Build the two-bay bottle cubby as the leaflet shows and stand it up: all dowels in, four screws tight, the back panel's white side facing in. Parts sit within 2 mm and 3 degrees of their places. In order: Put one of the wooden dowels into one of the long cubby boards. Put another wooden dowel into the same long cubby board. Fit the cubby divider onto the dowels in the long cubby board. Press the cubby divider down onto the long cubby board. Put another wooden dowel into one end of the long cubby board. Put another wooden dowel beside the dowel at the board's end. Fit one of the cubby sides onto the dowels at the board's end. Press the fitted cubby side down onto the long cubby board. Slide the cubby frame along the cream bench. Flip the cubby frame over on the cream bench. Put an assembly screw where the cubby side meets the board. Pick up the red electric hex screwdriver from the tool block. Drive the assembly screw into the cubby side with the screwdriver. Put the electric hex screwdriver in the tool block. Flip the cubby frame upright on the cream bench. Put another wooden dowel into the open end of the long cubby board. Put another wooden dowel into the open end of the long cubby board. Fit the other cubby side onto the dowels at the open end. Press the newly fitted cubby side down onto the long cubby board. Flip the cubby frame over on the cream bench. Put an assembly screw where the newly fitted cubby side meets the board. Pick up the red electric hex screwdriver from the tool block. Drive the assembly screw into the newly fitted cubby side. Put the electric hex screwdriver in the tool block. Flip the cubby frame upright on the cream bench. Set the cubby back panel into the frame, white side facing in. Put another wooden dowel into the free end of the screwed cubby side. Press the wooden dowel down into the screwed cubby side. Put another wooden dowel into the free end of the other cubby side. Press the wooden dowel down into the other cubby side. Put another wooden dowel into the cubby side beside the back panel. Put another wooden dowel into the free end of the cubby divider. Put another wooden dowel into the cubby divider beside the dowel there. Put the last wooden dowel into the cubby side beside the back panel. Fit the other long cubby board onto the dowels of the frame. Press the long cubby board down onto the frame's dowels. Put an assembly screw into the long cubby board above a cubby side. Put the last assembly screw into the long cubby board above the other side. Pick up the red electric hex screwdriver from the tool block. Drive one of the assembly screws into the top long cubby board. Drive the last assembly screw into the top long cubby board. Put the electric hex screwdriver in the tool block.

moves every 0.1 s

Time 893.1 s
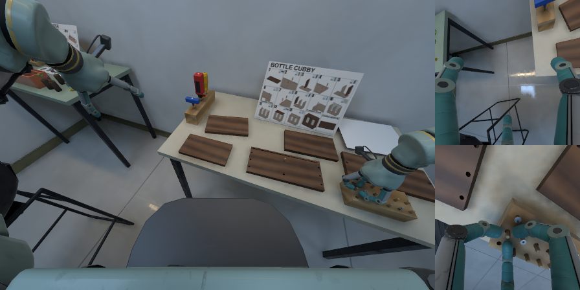C549 R624623307500600500594500466020t500482633i515509632m484509633e646550242 L420557360490580560599511502142t500582647i571459647m429459647e374548296 E500549

hold
hold
hold
Rt500505500i496498500m505497500
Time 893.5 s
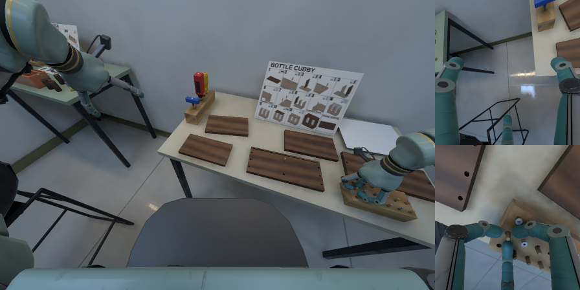C549 R624624307500600500594500466020t500482633i515509632m484509633e646550242 L420557360490580560599511502142t500582647i571459647m429459647e374548296 E500549

R500499499
Rt500505500i496498500
Rt500504500i496498500m505497500
Rt500504500i496498500m505497500
